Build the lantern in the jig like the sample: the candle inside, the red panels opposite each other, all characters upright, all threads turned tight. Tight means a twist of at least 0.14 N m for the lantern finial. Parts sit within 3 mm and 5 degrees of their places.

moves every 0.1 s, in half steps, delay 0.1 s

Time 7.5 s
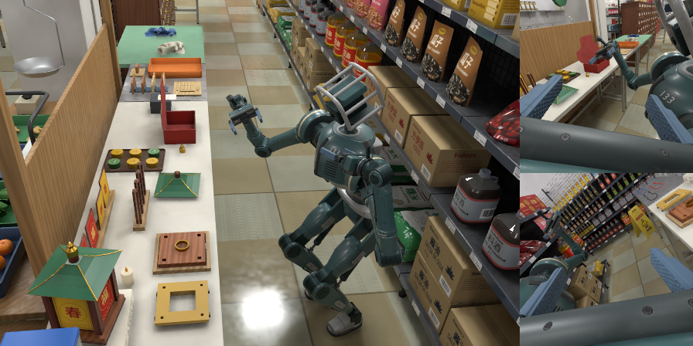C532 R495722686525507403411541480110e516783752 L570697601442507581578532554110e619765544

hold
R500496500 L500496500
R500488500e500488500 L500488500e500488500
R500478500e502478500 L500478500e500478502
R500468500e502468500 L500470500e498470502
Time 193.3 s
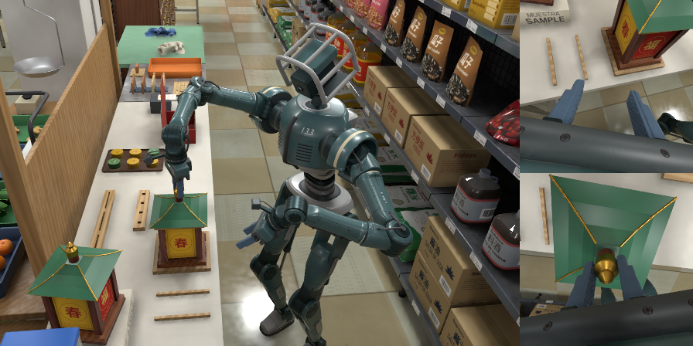C532 R441718558500600501456499590029e451659632 L493729517433571522531500595058e602710501

R500500500500530500500
R500500500500530500500
R500500500500530500500
R500500500500530500500
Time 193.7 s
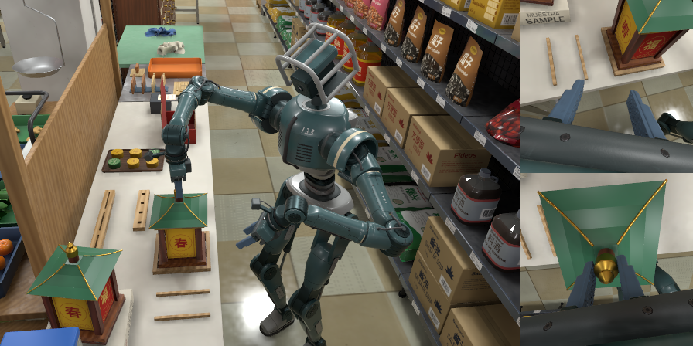C532 R441718558500600501477499597029e451658632 L493729517433571522531500595058e602710501

R500500500500530500500
R500500500500530500500
R500500500500530500500
R500500500500530500500
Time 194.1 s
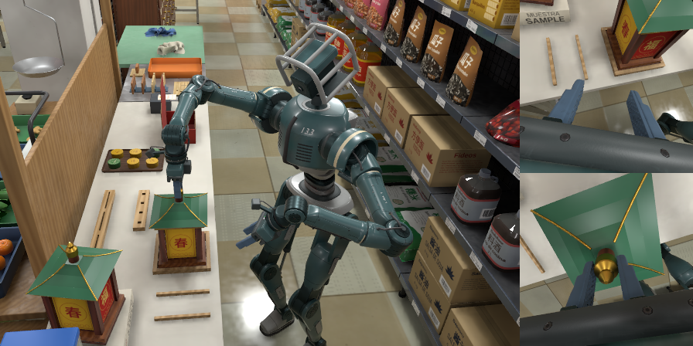C532 R441718558500600501500499600029e452657632 L493729517433571522531500595058e602710501

R500500500500540500500e507488497
R500500500500564500500
R500500500500584500500
R500500500500590500500
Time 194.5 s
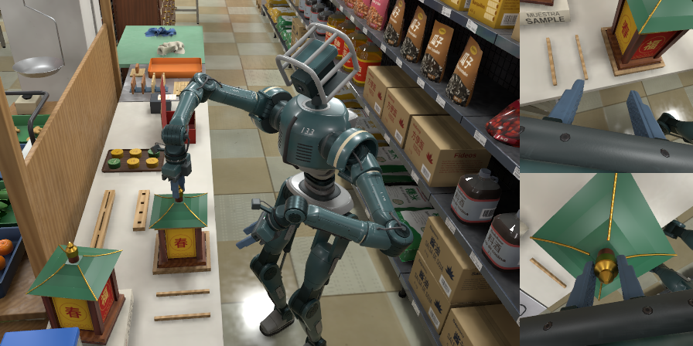C532 R441718558500600501539499592029e453655632 L493729517433571522531500595058e602710501

R500500500500592500500
R500500500500592500500
R500500500500576500500
R500500500500542500500
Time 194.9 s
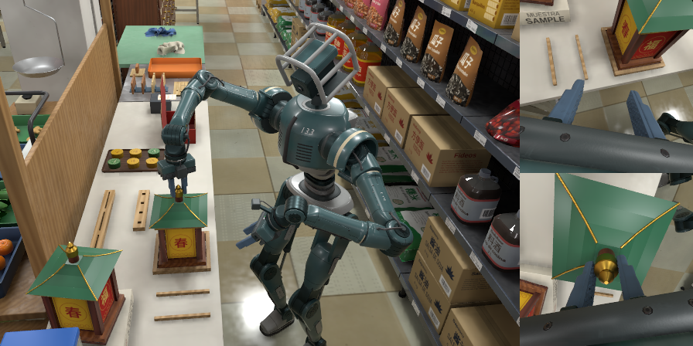C532 R441718558500600501588500547029e455652631 L493729517433571522531500595058e602710501

R500500500502512500500
hold
R500500500500500500500
R500500502500500500510
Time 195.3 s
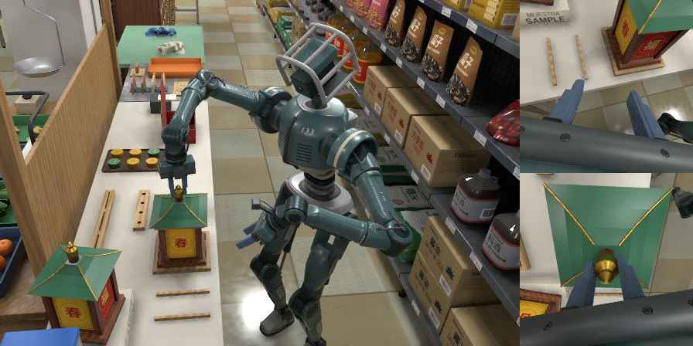C532 R441718558500600501593500536029e456651631 L493729517433571522531500595058e602710501

hold
hold
hold
R500500500500486500500
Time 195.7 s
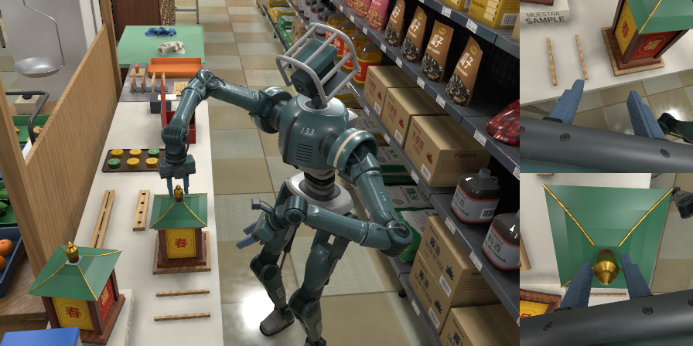C532 R441718558500600501593500536039e455651631 L493729517433571522531500595058e602710501

R500500500500450500500
R500500500500420500500
R500500498500408500500
R500500500500408500500
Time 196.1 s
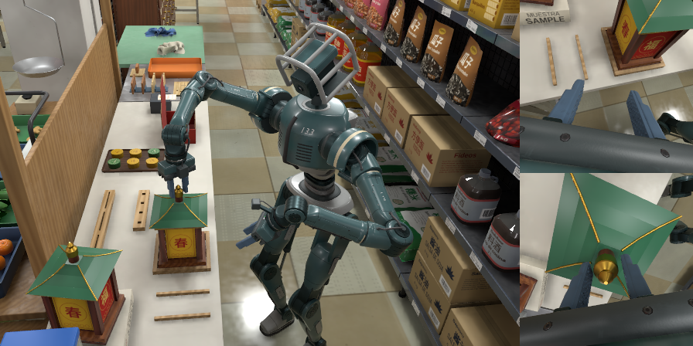C532 R441718558499600501570499572039e454653631 L493729517433571522531500595058e602710501

R500500500500410500500e493508503
R500500500500408500500
R500500500500408498500
R500500500500408500500
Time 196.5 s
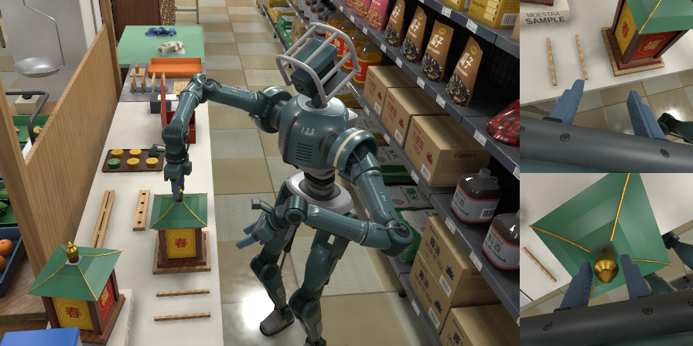C532 R441718558500600502507499600039e452656632 L493729517433571522531500595058e602710501

R500500500498408500500
R500500500500422500500
R500500500500460500500
R500502500500488500500
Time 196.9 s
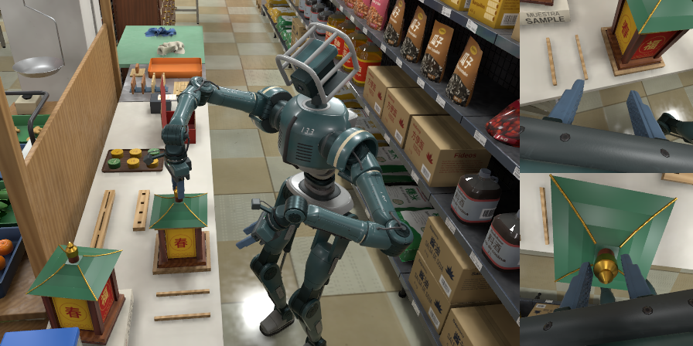C532 R441718558500600501449499586039e451659632 L493729517433571522531500595058e603710501

R500500500
R500500500500500500483
hold
hold
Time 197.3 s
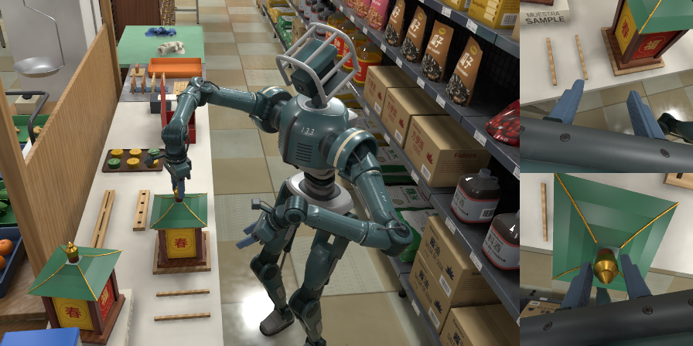C532 R441718558500600501447499585033e451659632 L493729517433571522531500595058e603710501

hold
hold
hold
R500500500500506500490
R500500500500518500500
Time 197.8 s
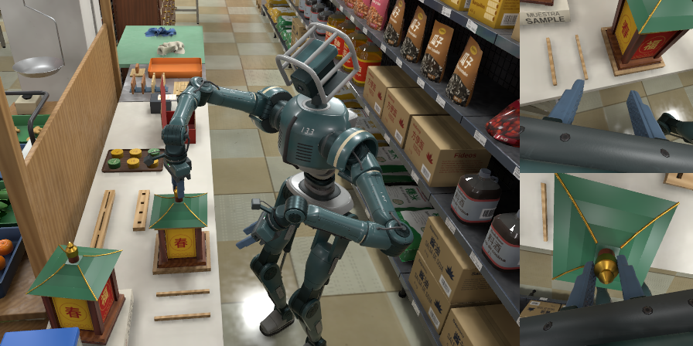C532 R441718558500600501448499585029e451659632 L493729517433571522531500595058e603710501

R500500500500526500500
R500500500500530500500
R500500500500532500500
R500500500500530500500
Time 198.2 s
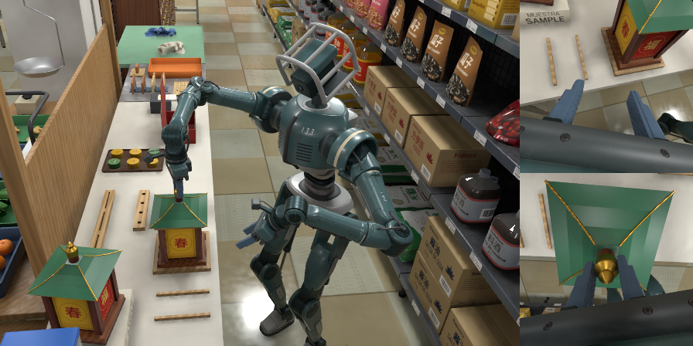C532 R441718558500600501463499593029e451658632 L493729517433571522531500595058e603710501

R500500500500530500500e507490497
R500500500500530500500
R500500500500530500500
R500500500500530500500
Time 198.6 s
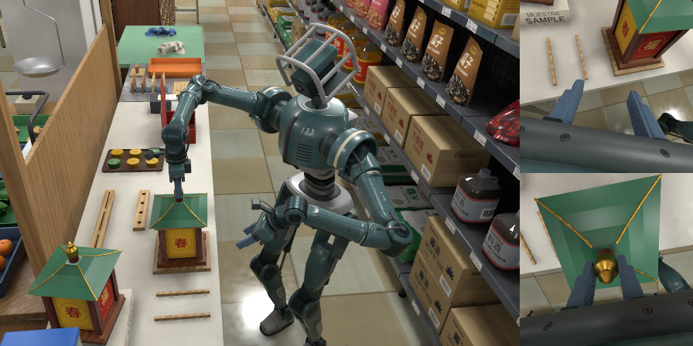C532 R441718558500600501486499599029e452657632 L493729517433571522531500595058e602710501

R500500500500530500500
R500500500500530500500
R500500500500540500500
R500500500500564500500
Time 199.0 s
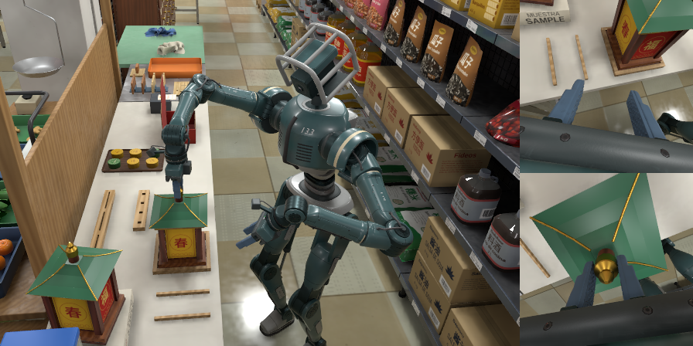C532 R441718558500600501509499600029e452656632 L493729517433571522531500595058e602710501

R500500500500584500500
R500500500500592500500
R500500500500592500500
R500500500500592500500
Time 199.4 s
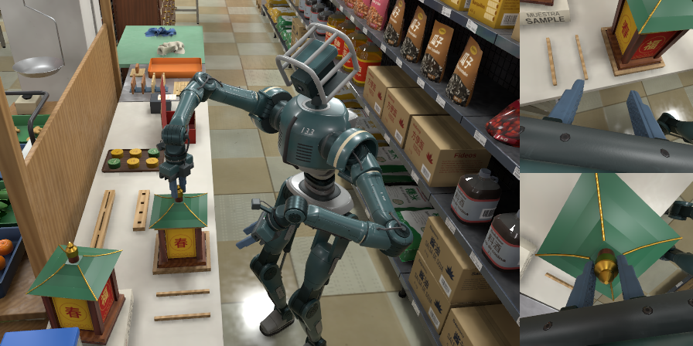C532 R441718558500600501561499579029e454654631 L493729517433571522531500595058e602710501

R500500500500578500500
R500500500500542500500
hold
hold
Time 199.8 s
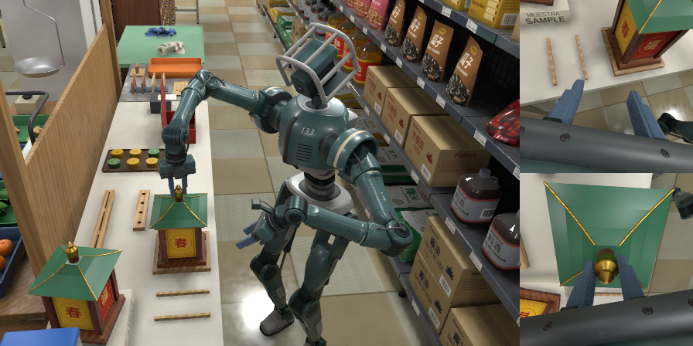C532 R441719558500600501593500537029e455652631 L493729517433571522531500595058e602710501

R500500500500500500510
hold
hold
hold
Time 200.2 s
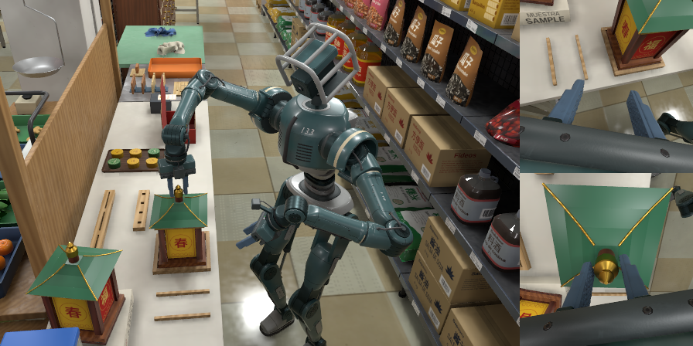C532 R441718558500600501593500536039e455652631 L493729517433571522531500595058e602710501

R500500500500496500500
R500500500500468500500
R500500502500432500500
R500500500500412500500e493508503
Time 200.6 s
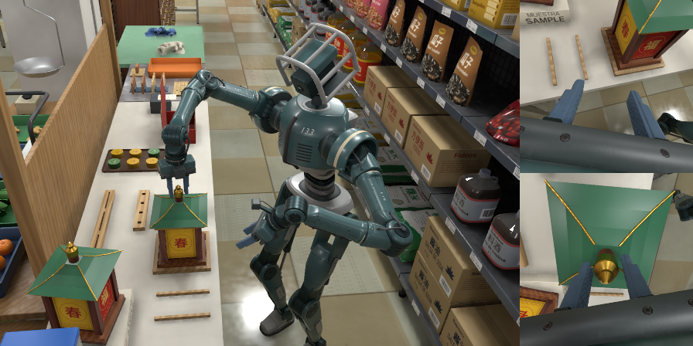C532 R441719558500600501589500545039e455652631 L493729517433571522531500595058e602710501

R500500500500408500500
R500500500500408500500
R498500500500408500500
R500500500500408500500
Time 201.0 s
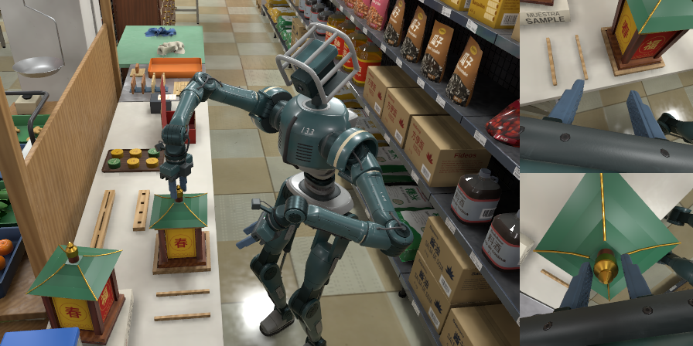C532 R441718558500600501540499592039e453655632 L493729517433571522531500595058e602710501

R500500500500408500500
R500500500500408500500
R500500500500410500500
R500500500500438500500
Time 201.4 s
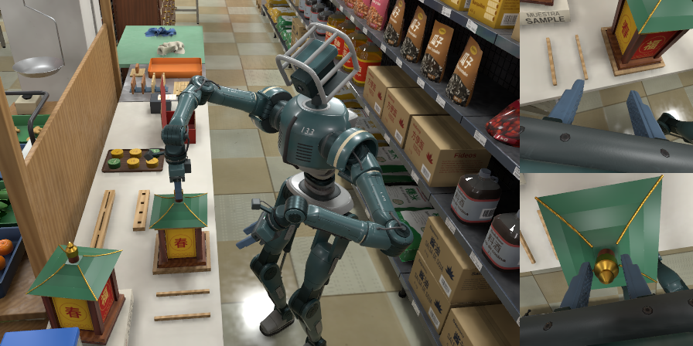C532 R441718558500600501472499596039e451658632 L493729517433571522531500595058e602710501

R500500500500476500500
hold
R500500500500500500483
hold
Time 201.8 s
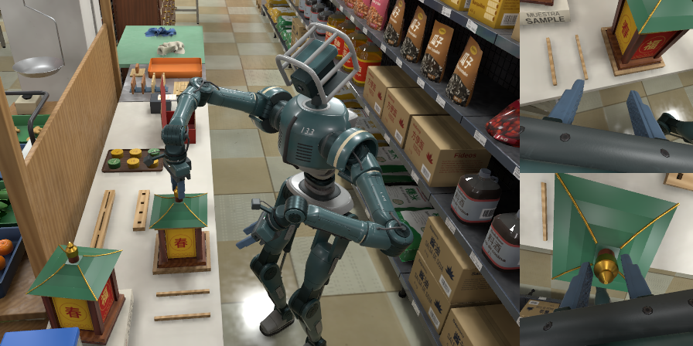C532 R440718558500600501447499585039e450659632 L493729517433571522531500595058e602710501

hold
hold
hold
hold
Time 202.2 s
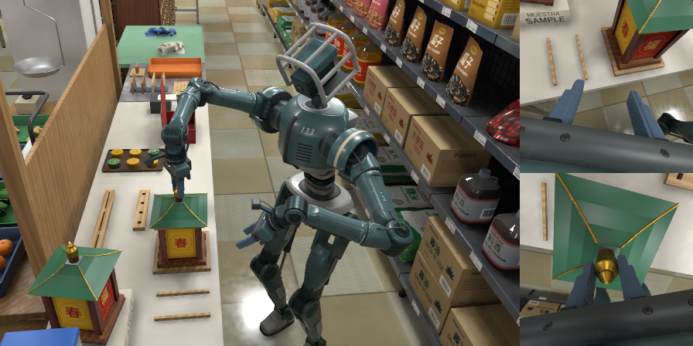C532 R440718558500600501447499585029e450659632 L493729517433571522531500595058e602710501

R500500500500502500490
R500500500500512500500
R500500500500522500500
R500500500500528500500
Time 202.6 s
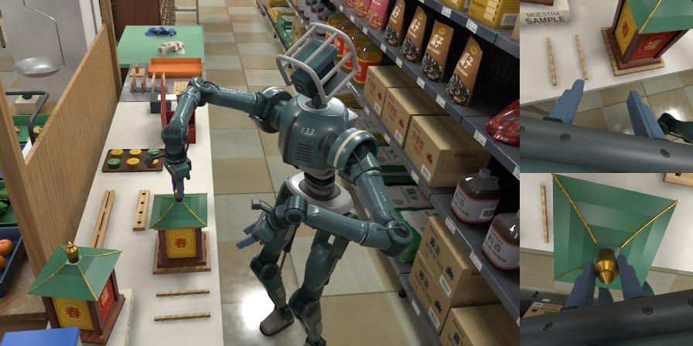C532 R440718558500600501452499588029e451659632 L493729517433571522531500595058e602710501

R500500500500530500500e506490499
R500500500500532500500
R500500500500534500500
R500500500500552500500
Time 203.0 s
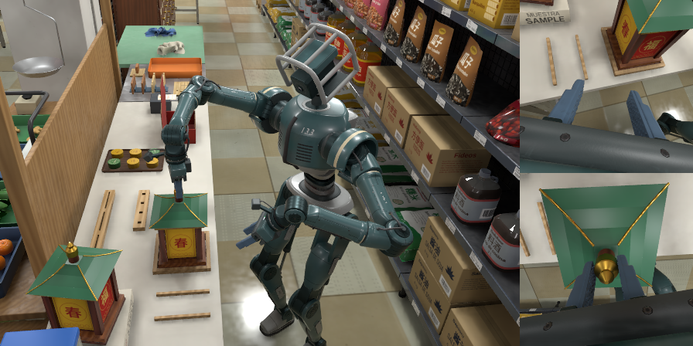C532 R441718558500600501474499597029e451658632 L493729517433571522531500595058e602711501

R500500500500574500500
R500500500500586500500
R500500500500592500500
R500500500500592500500
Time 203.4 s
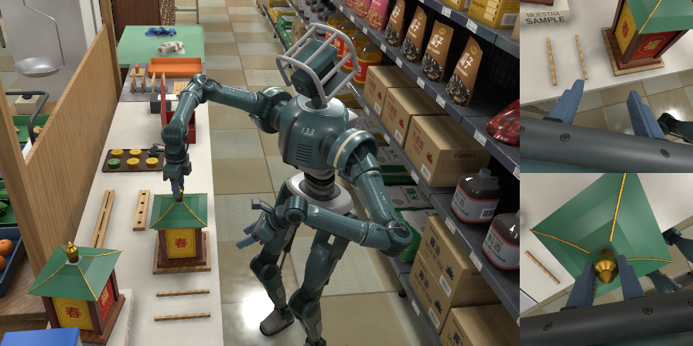C532 R441718558500600501530499596029e452656632 L493729517433571522531500595058e602711501

R500500500500592500500
R500500500500592500500
R500500500502590500500e515480495
R500500500500562500500
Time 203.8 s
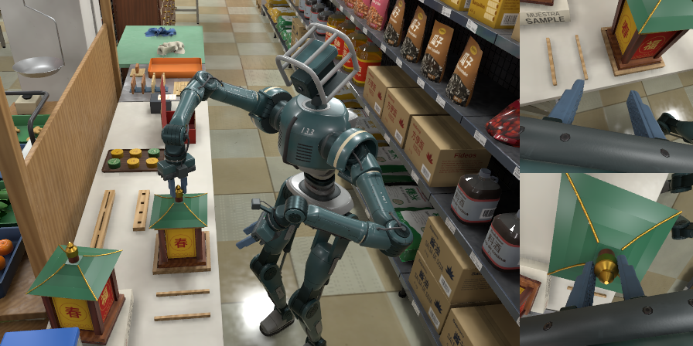C532 R441718558500600501584500554029e454653631 L493729517433571522531500595058e602711501

R500500500500524500500
hold
hold
R500500500500498500510
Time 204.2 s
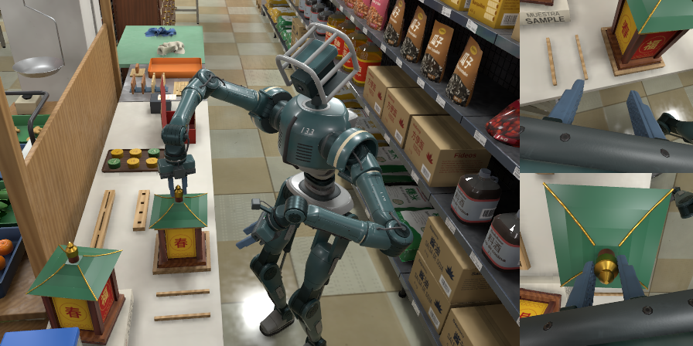C532 R440718558500600501593500537029e456651631 L493729517433571522531500595058e602710501

R500500500500500500509
hold
hold
R500500500500484500500
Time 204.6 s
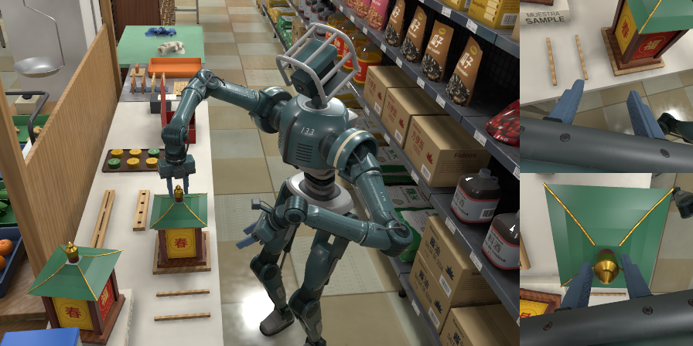C532 R440718558500600501593500537038e456651631 L493729517433571522531500595058e602710501

R500500500500448500500
R500500500500420500500
R500500500500410500500
R500500500500408500500
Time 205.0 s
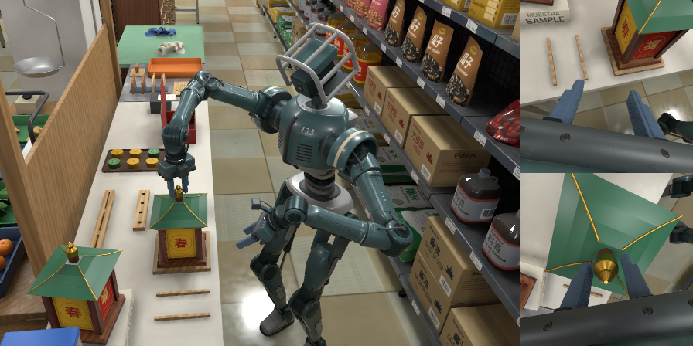C532 R441718558500600501569499572038e454653631 L493729517433571522531500595058e602710501

R500500502500410500500
R500500500500408500500
R500500500500408500500
R500500500500410500500
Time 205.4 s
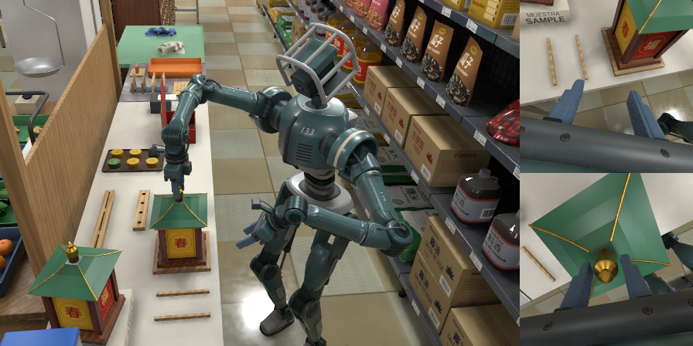C532 R441718558500600501507499600038e452656632 L493729517433571522531500595058e602710501

R500500500500408500500
R500500500500422500500e498504502
R500500500500460500500
R500500500500488500500
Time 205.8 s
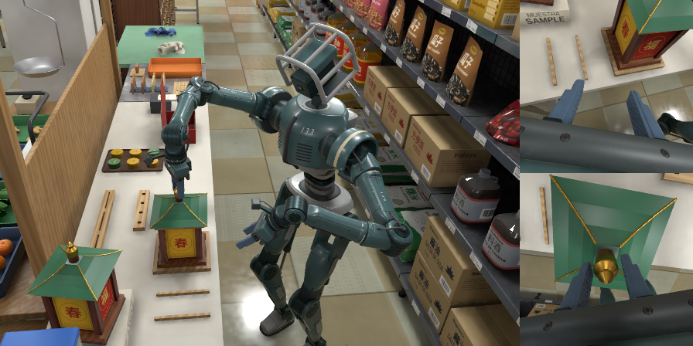C532 R440718558500600502449499586038e451659632 L493729517433571522531500595058e602710501

hold
R500500500500500500484
hold
hold
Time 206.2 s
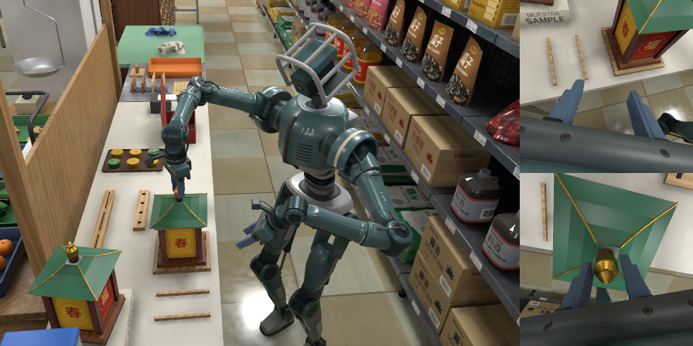C532 R441718558500600502447499585032e451659632 L493729517433571522531500595058e602710501

hold
hold
hold
R500500500500516500490
R500500500500550500500
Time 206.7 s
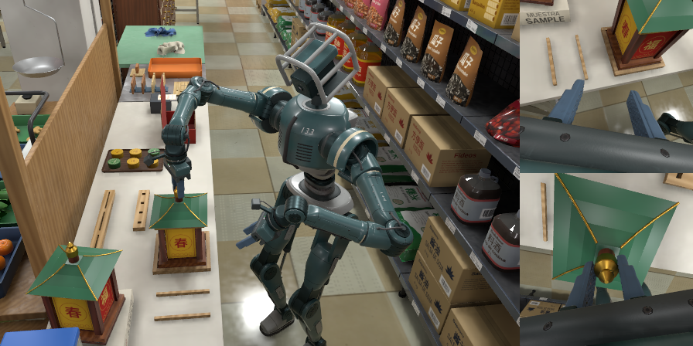C532 R441718558500600501447499585029e451659632 L493729517433571522531500595058e602710501

R500500500500580500500
R500500500500592500500
R500500500500592500500
R500500500500592500500
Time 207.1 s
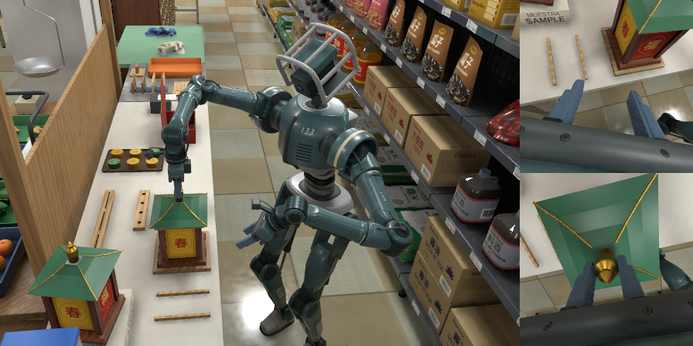C532 R441718558500600501496499600029e452657632 L493729517433571522531500595058e602710501

R500500500500592500500
R500500500500592500500
R500500500500592500500e513482494
R500500500500592500500
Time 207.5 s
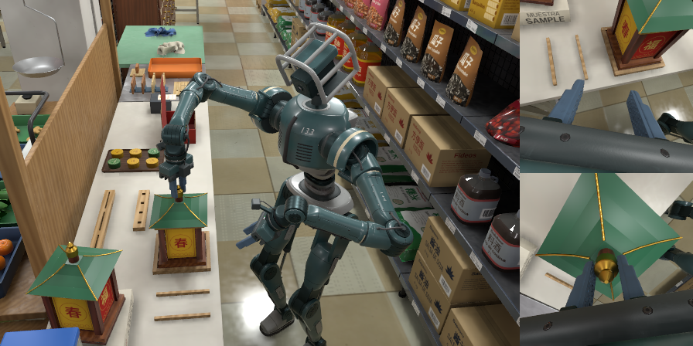C532 R441718558500600501561499579029e453654632 L493729517433571522531500595058e602710501

R500500500502578500500
R500500500500542500500
R500500500500512500500
hold
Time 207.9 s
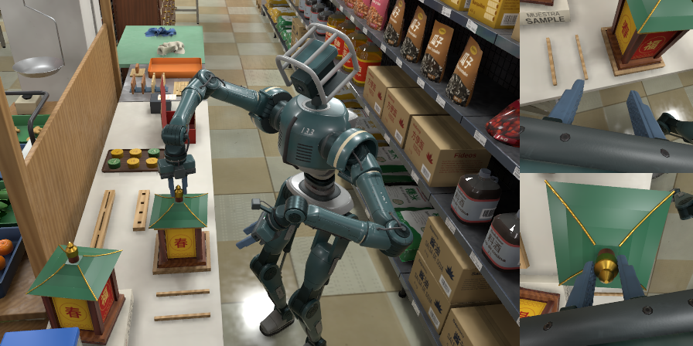C532 R441718558500600501593500537029e456651631 L493729517433571522531500595058e602711501

hold
R500500500500500500510
R500500502500500500509
hold
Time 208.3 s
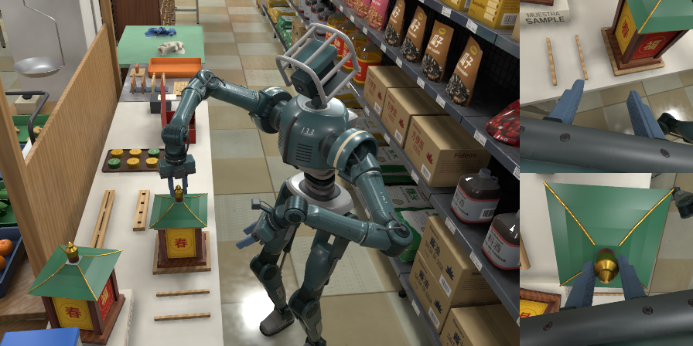C532 R441718558500600501593500537035e456651631 L493729517433571522531500595058e602711501

R500500500
R500500500500498500500
R500500500500470500500
R500500500500432500500
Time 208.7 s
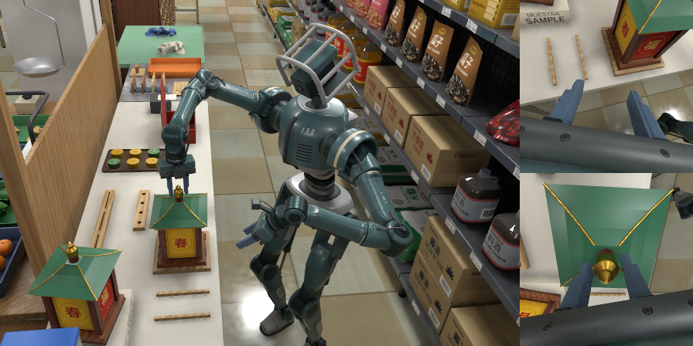C532 R441718558500600501592500540038e455651631 L493729517433571522531500595058e602711501

R498500500500412500500
R498500500500410500500
R500500500500408500500
R502500500500408500500
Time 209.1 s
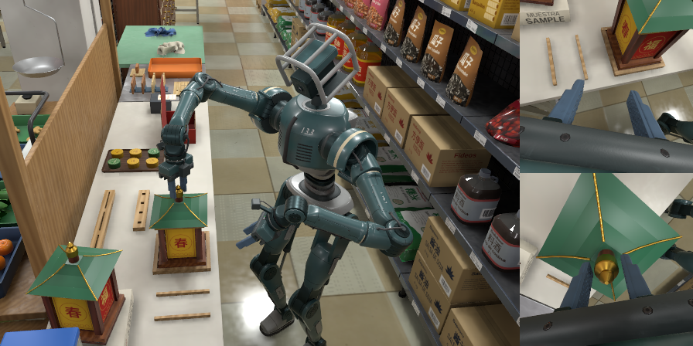C532 R440718558500600501549499587038e453655632 L493729517433571522531500595058e602711501

R502502500500408500500
R500500500500410500500
R500500500500408500500e496506501
R500500500500410500500
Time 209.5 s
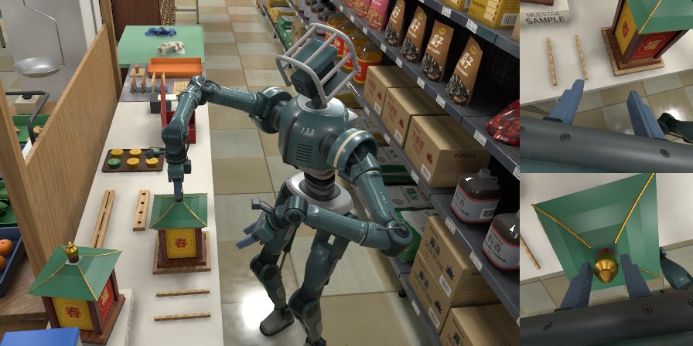C532 R441718558500600502482498598038e451658632 L493729517433571522531500595058e602711501

R500500500500440500500
R498500500500476500500
hold
R500500500500500500484
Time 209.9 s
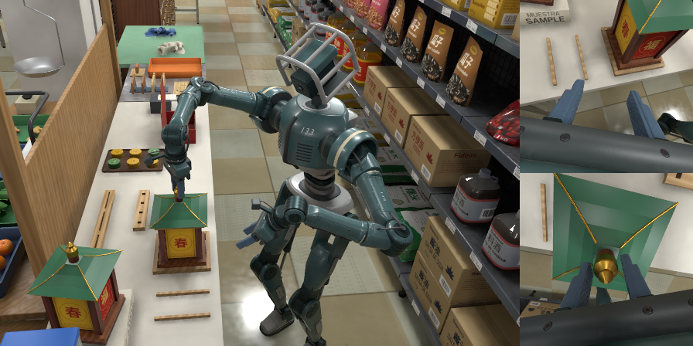C532 R440718558500600502448498585038e451659632 L493729517433571522531500595058e602710501

hold
hold
hold
R500500500500504500500
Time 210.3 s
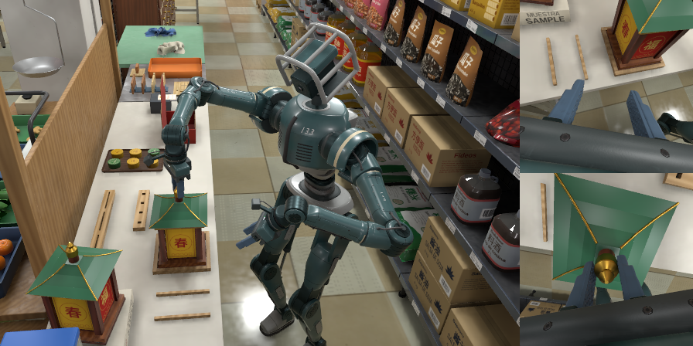C532 R440718558500600502448498585029e451659632 L493729517433571522531500595058e602710501

R500500500500532500500
R500500500500566500490
R500500500500566500500
R500500500500490500500
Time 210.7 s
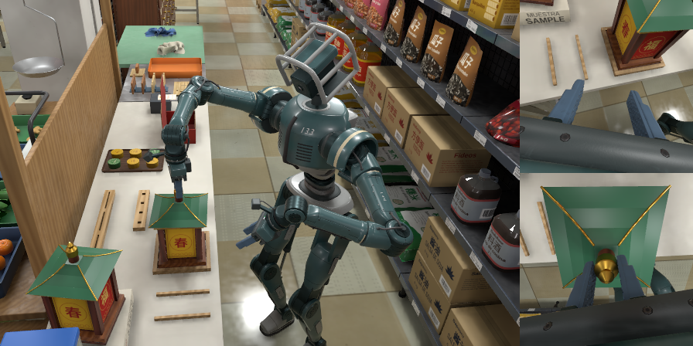C532 R440718558500600501476499597029e451658632 L493729517433571522531500595058e602710501

hold
hold
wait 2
R500500500500498500517
hold
